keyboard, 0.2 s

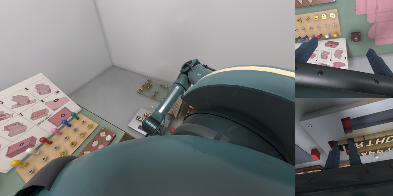R 56 558 249, 20 91 37, -88 0 47, 19. L -561 192 -31, 0 100 0, -75 0 -66, 110. Base. Head -41 49. Camera 592, 0 76 66, 100 0 0

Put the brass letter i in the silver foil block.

R> z15
